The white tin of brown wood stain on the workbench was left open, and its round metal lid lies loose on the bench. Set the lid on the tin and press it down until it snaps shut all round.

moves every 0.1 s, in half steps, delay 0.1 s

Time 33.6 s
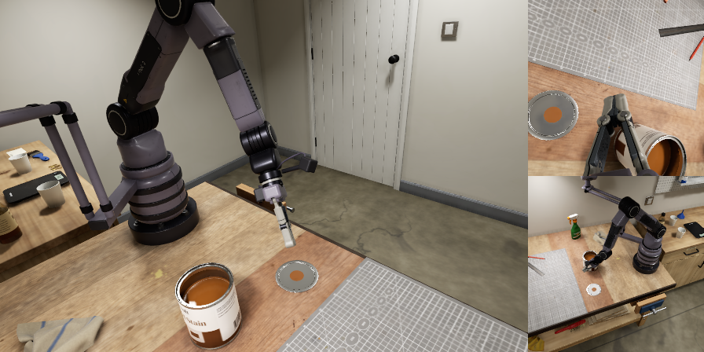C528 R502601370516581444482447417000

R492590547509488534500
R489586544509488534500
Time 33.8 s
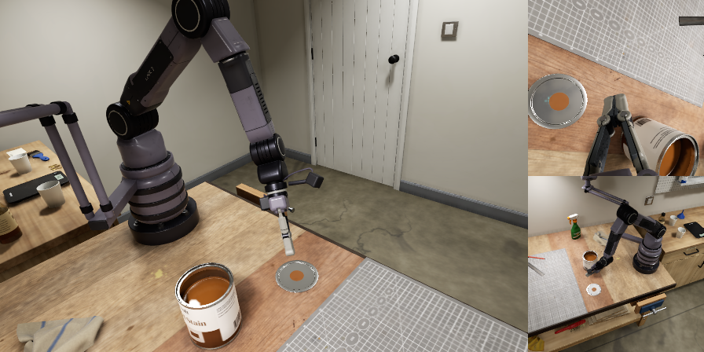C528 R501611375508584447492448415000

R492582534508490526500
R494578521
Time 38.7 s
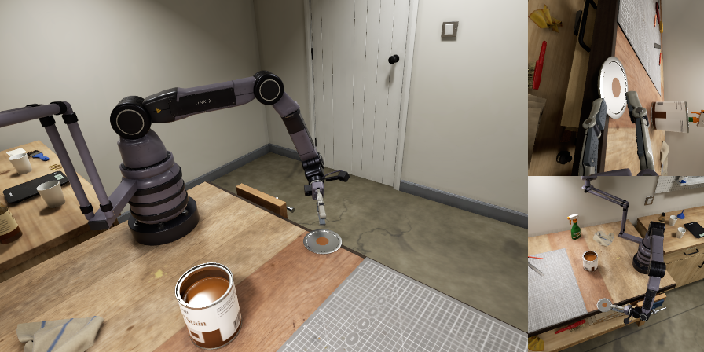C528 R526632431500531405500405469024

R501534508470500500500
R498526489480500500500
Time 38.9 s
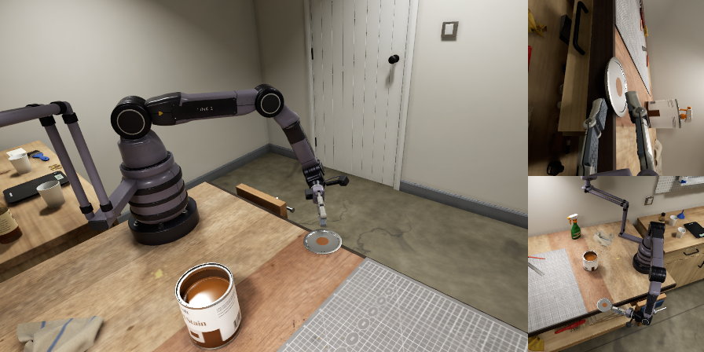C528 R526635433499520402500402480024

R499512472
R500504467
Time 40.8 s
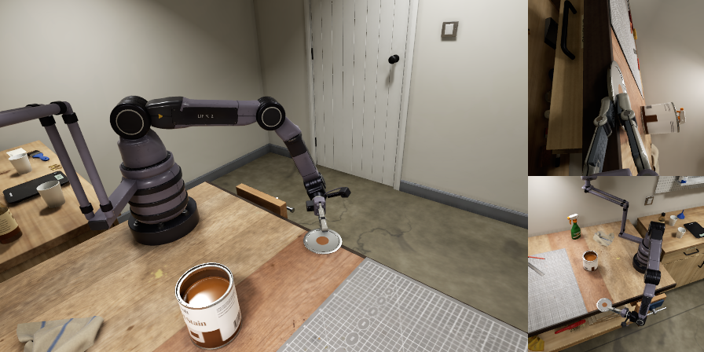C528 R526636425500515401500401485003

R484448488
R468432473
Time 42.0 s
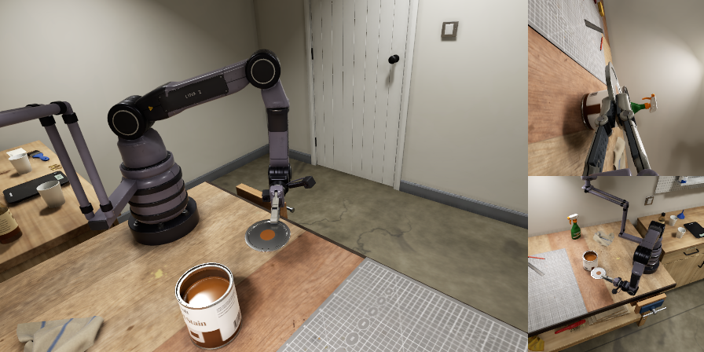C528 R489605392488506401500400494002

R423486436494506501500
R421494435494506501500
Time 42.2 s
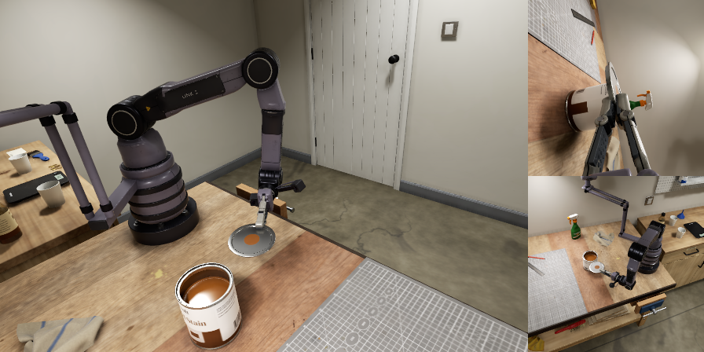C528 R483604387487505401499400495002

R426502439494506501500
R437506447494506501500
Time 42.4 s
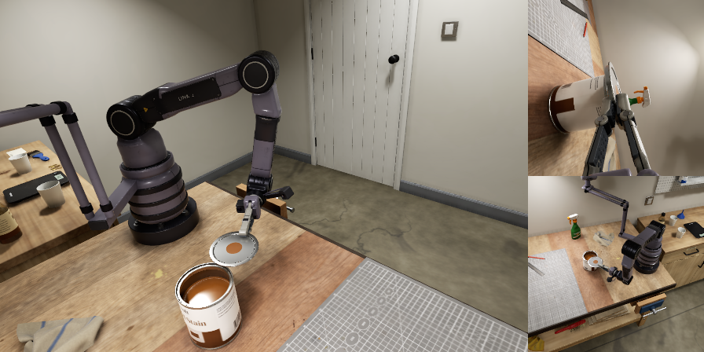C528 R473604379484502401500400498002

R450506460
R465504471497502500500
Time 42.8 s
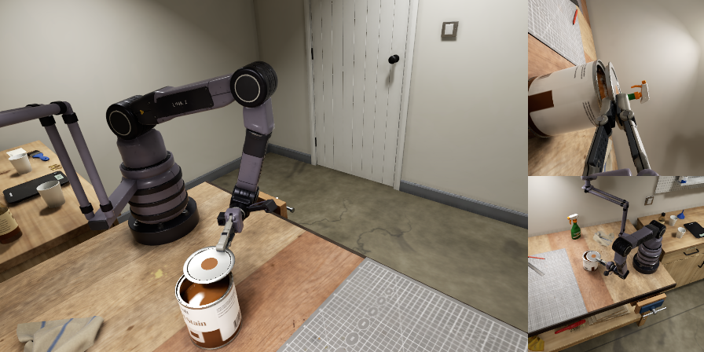C528 R467604374482500402500400500002

hold
R500500500500502500500
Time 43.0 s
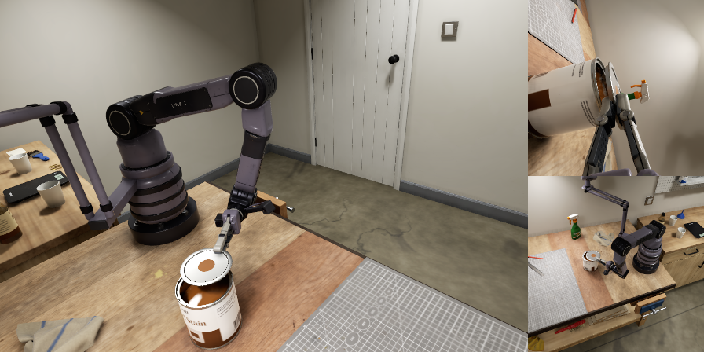C528 R467604373483500402500400500002

hold
hold
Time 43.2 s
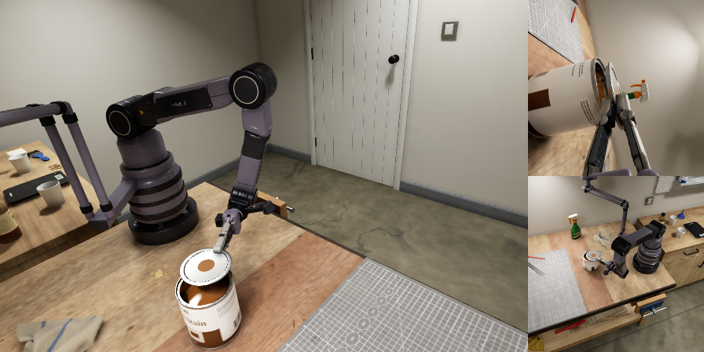C528 R467604373482500402500400500002

R503502500
R504506501
R506508502
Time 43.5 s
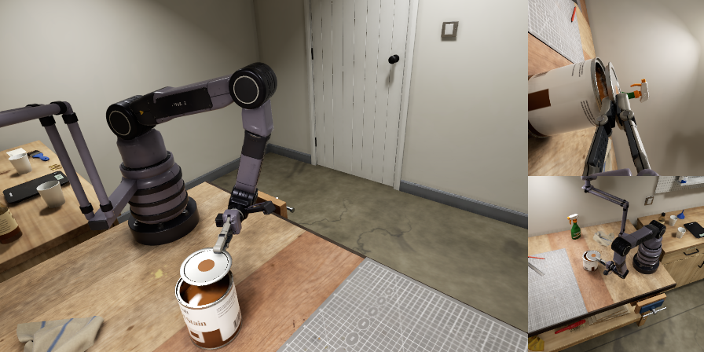C528 R467605373482500402500400500002

R504510501
R502512501
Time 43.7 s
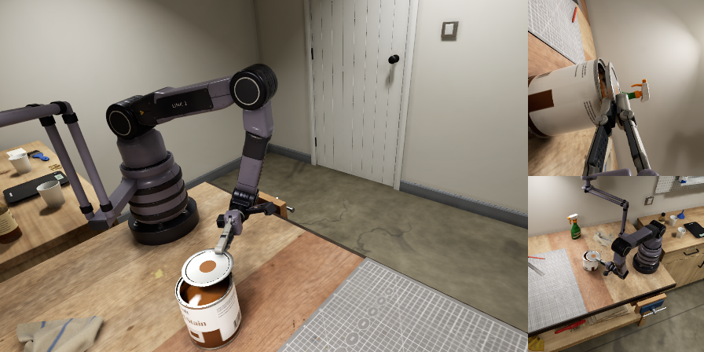C528 R468606374482500402500400500002

R500512500
R500512500
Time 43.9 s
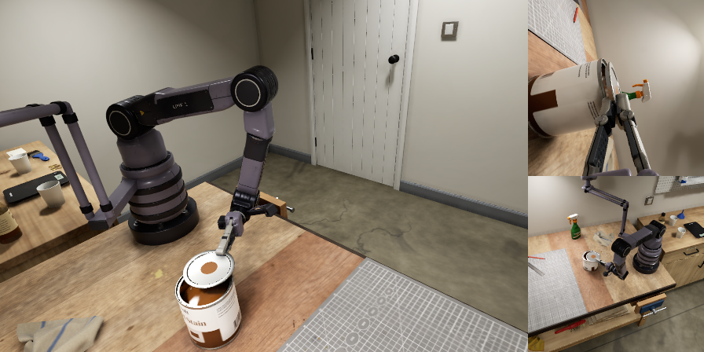C528 R468607374482500402500400500002

R500510500
R500510500
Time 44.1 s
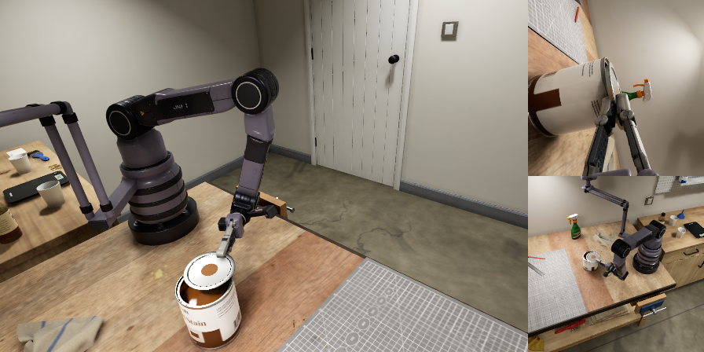C528 R468608374482500402500400500002

R500510500
R500498500
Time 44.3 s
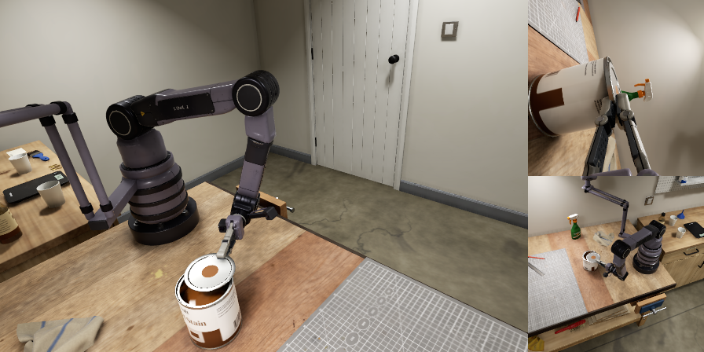C528 R468609374482500402500400500003

R500498500
hold
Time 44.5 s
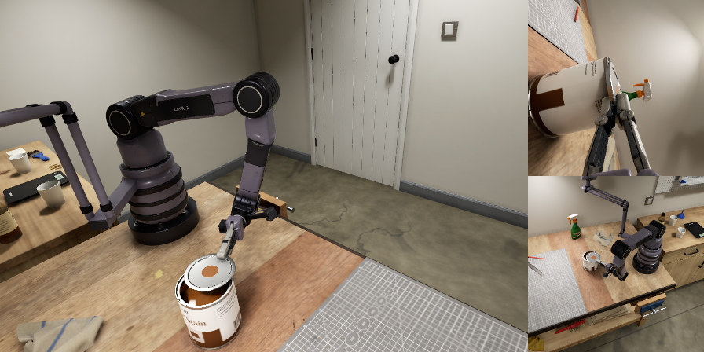C528 R468608374482500402500400500003

hold
hold
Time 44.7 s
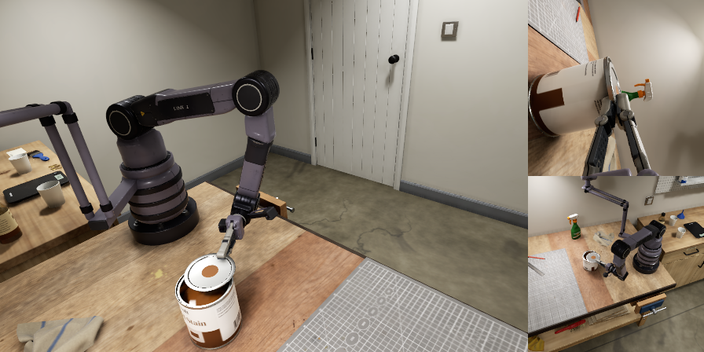C528 R468609374482500402500400500002

hold
R500500500498500499512
hold
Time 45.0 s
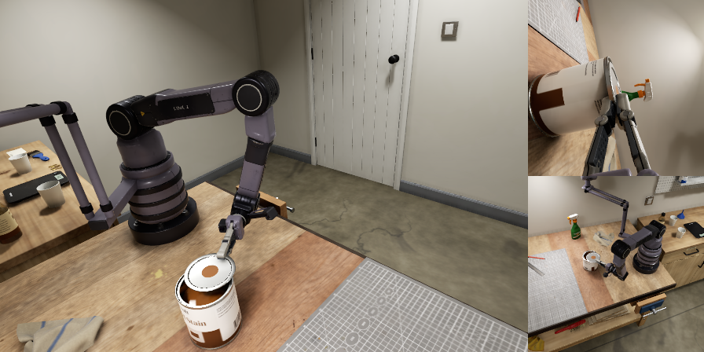C528 R468609374482500402500400500005

hold
hold
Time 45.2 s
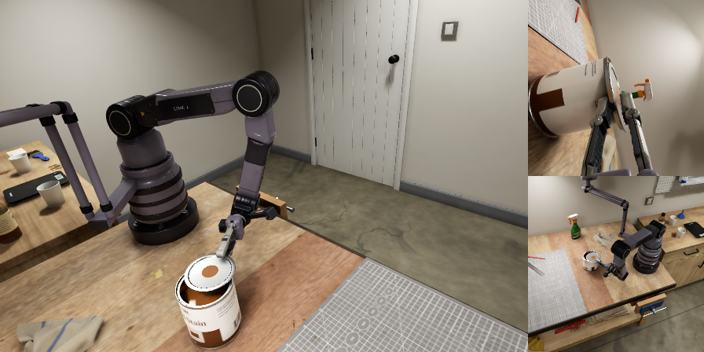C528 R468609374482500402499400500018

R500500503
R502500514
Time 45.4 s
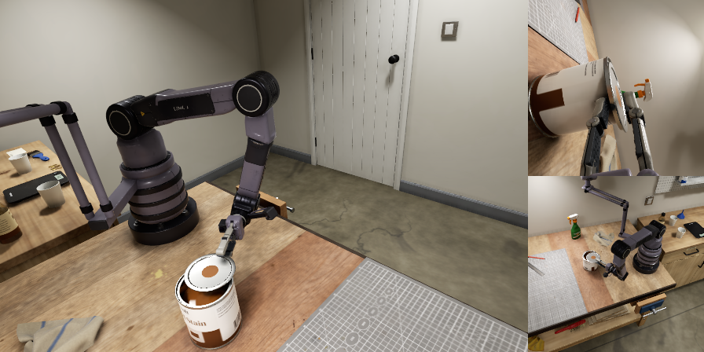C528 R468609374482500402499400500018

R505498526502500501500
R507490533511500498500
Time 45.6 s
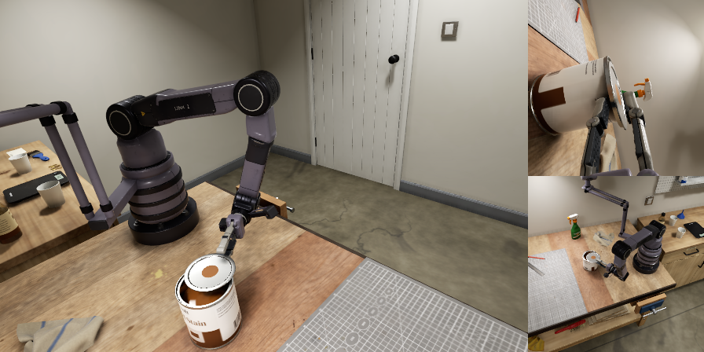C528 R468608376482500402500400500018

R507482533522500497500
R504476521532500494500
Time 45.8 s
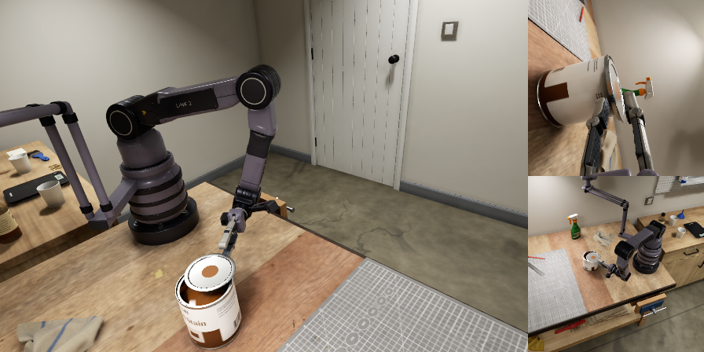C528 R469607380482508402499400492018

R501476506536500492500
R498472496539500492500
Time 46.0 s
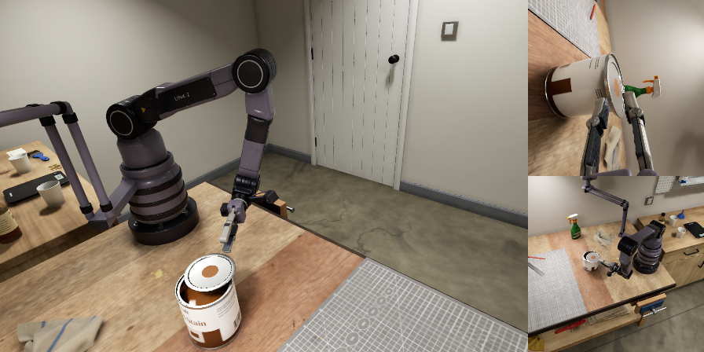C528 R469604381483524405495403476018

R497472490539500492500
R495480484539500492500
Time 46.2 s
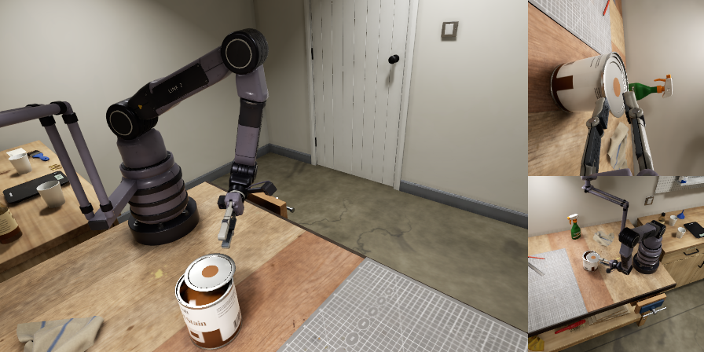C528 R469601380483534408494406466018

R493490477539500492500
R489496469540498493500
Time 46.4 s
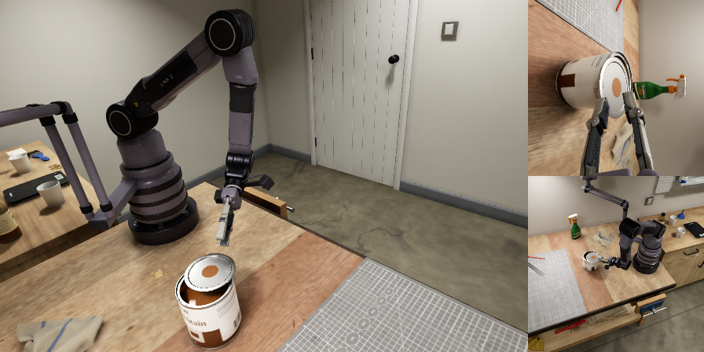C528 R468600378484548413491412453018

R486498462538498493500
R487500458539500492500
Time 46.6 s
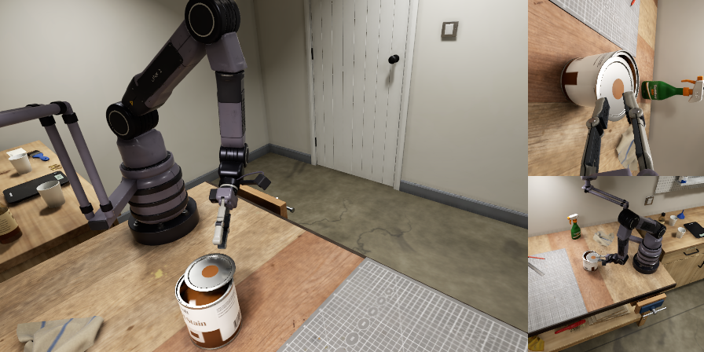C528 R467600374486559421490419442018

R487500458539500492500
R487500458539500492500
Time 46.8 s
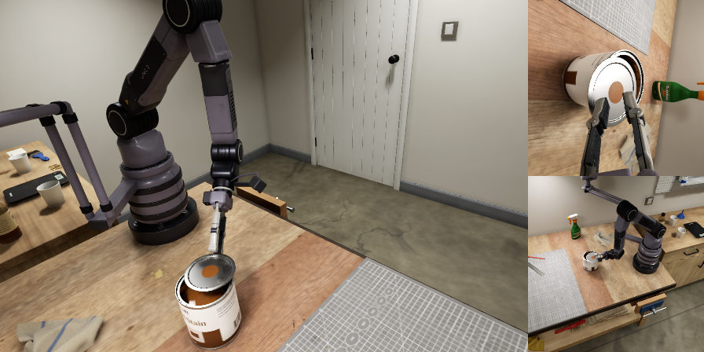C528 R465600368488573432487431428018

R484500458538500493500
R487500465532500494500
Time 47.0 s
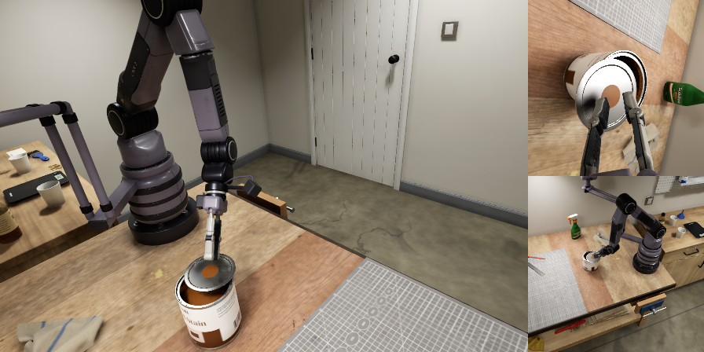C528 R464600365489579440486439422018

R491500473526500495500
R496500485515500496500
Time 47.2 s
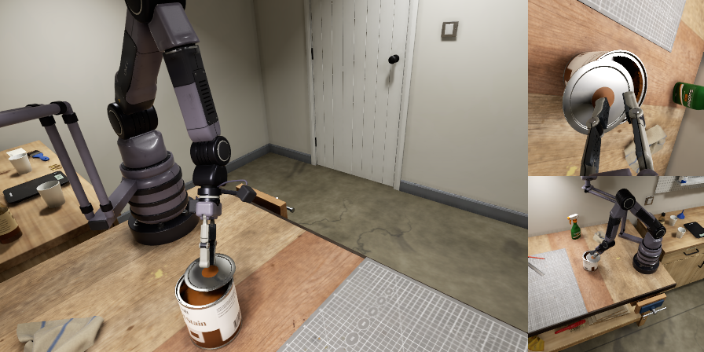C528 R463600362491585448485447416018

hold
hold
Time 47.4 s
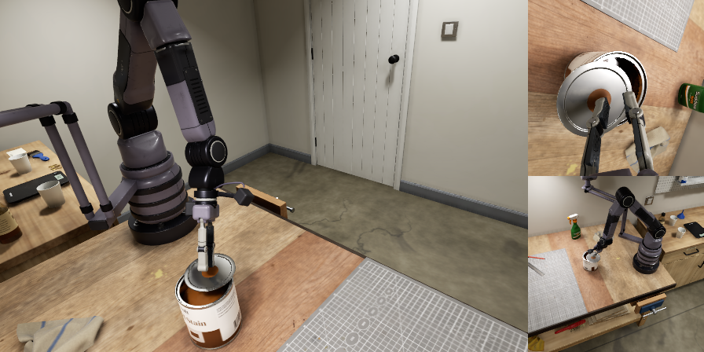C528 R463600361491586450485450415018

R500500500
R500500500500500500482
hold
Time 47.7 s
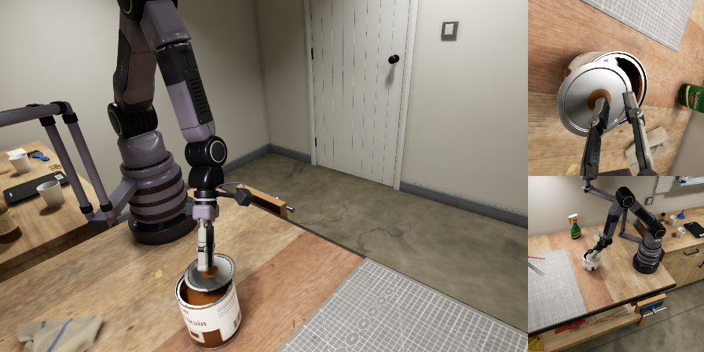C528 R463600361491586450485450415015

hold
hold
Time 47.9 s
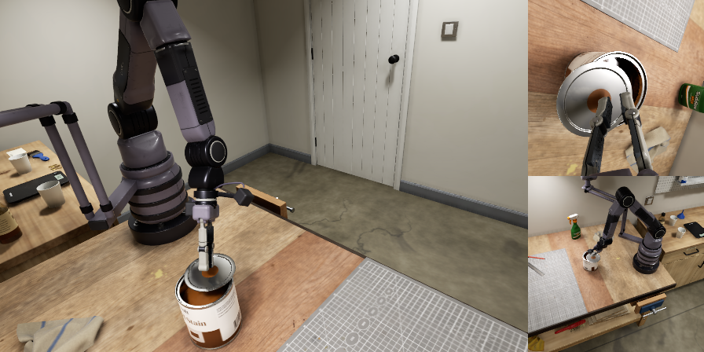C528 R463600361491586450485450415004

hold
R500502500
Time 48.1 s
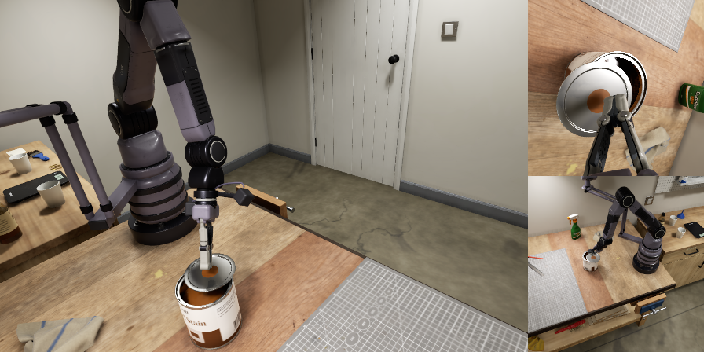C528 R463600361491586450485450415000

R500506500
R499518504
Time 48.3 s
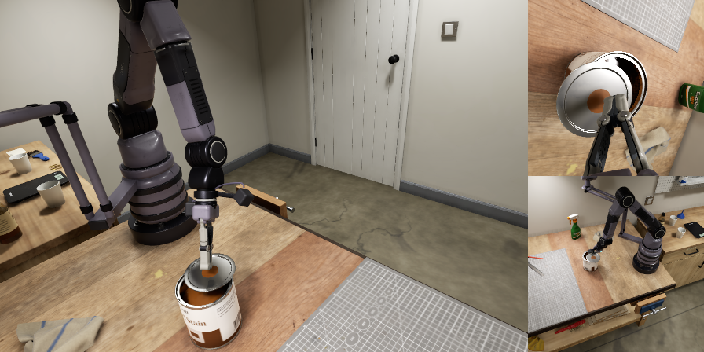C528 R463601361491586450485450415000

R501528508502500501500
R500524507
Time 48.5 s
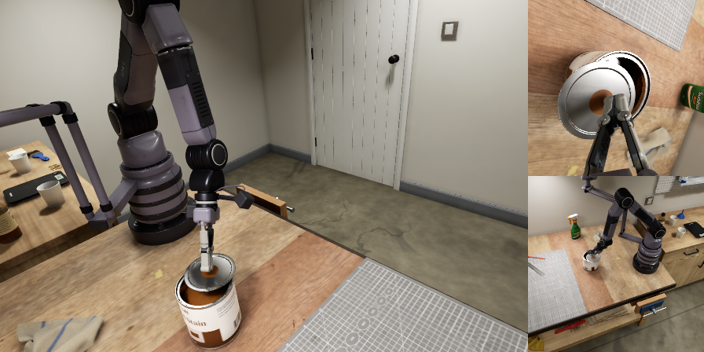C528 R463603362491587451485450415000

R500512503
R500510497
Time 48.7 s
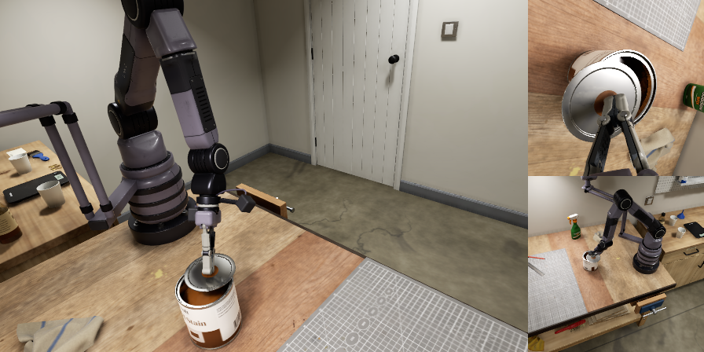C528 R463604362491586450485450415000

R496508492
R495504484
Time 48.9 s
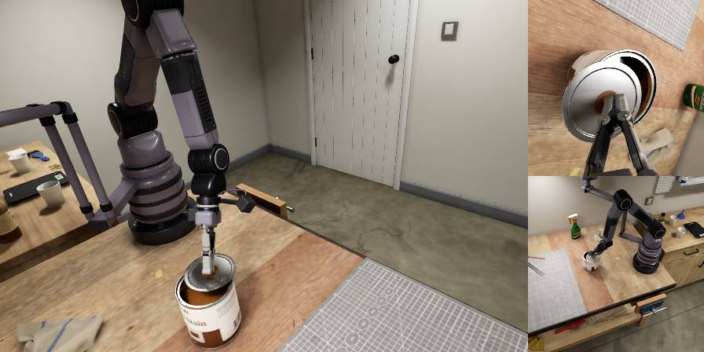C528 R463604361491587451485450415000

R494504478
R495504481
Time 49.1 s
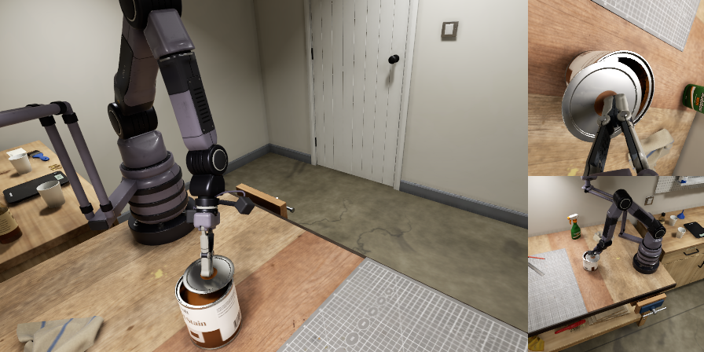C528 R462604360491587451485450415000

R495506486
R497506490
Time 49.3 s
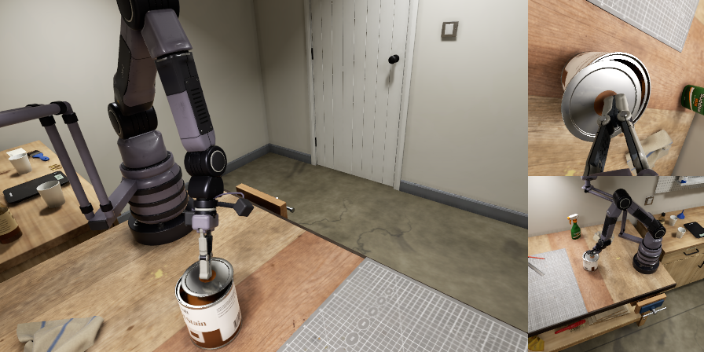C528 R462604358491587451485450415000

hold
R498506496
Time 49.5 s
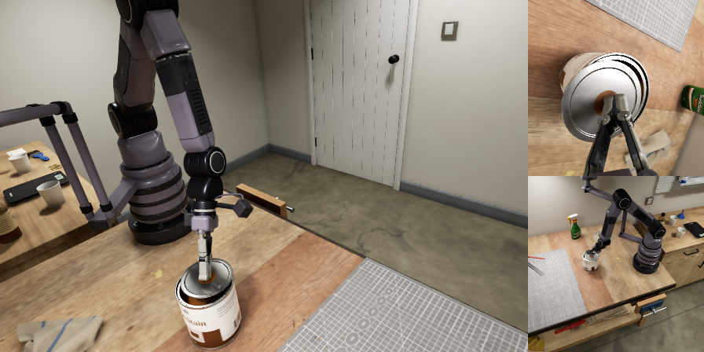C528 R462604358491587451485450415000

hold
R498506496
R496506489
R495506484
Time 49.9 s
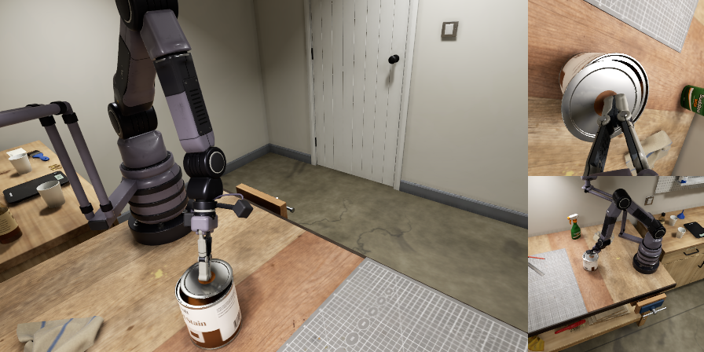C528 R462604358491587451485450415000

R493506482
R494506485
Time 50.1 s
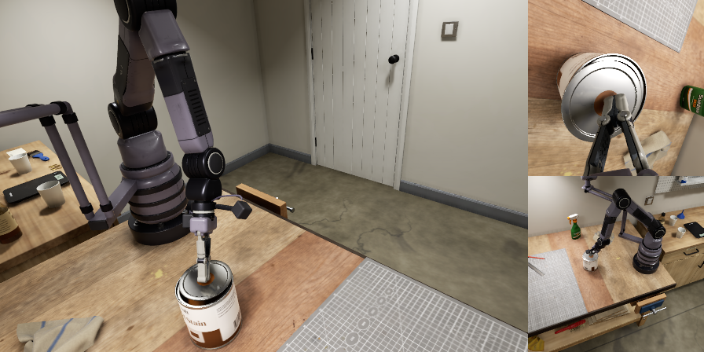C528 R461604356491587451485450415000

R496508489
R498510493
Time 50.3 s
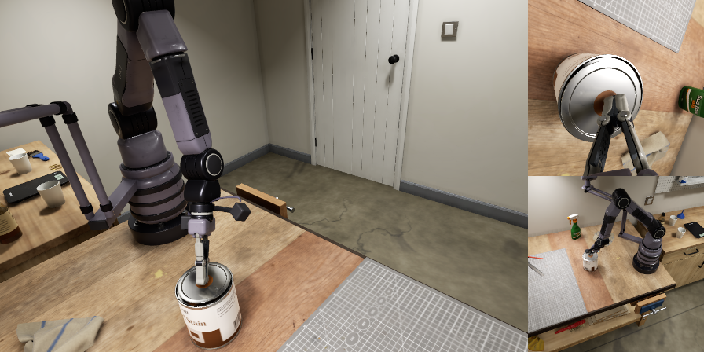C528 R461604355491587451485450414000

R499514494
R498516496
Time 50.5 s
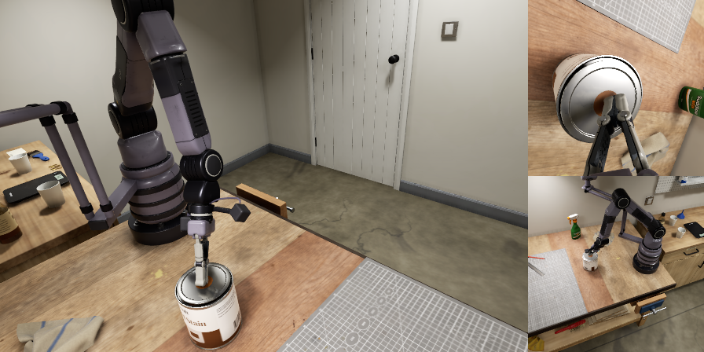C528 R461604355491587451485450415000

R498518496
hold
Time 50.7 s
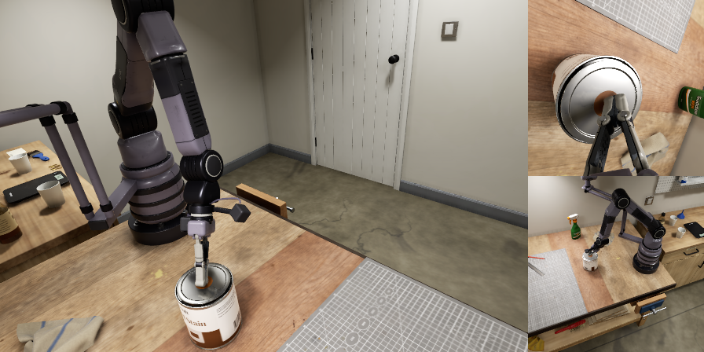C528 R461604355491587451485450415000

R498514499
R498506499
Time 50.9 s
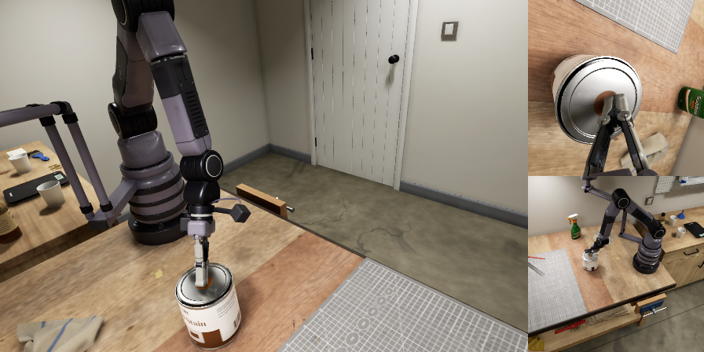C528 R461604355491586451485450415000

R498492499
R498478499
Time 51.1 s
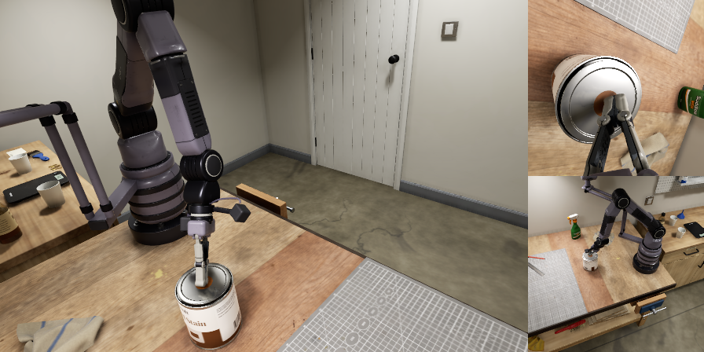C528 R461604355491587451485450415000

R500478497
hold
